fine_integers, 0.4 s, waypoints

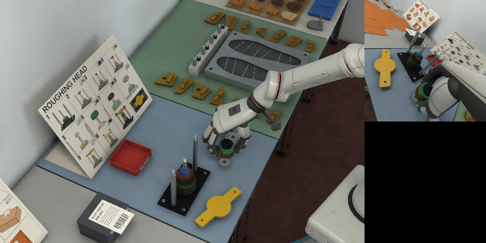R 527 146 81, 0 0 -100, 69 73 0, 49, tips 21 32 176, 34 103 178, 9 102 177, -14 60 80, -31 59 72. Base. Camera -92 1006 1350, 47 -49 -73, -72 -69 0
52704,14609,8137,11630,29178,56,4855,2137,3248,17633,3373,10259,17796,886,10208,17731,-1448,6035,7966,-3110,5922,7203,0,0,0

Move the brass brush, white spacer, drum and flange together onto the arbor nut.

52724,14643,6769,11274,29407,103,3410,2409,6121,16919,3250,8721,17495,854,8888,17337,-1481,6076,7933,-3029,5890,7276,-10,-3,-3
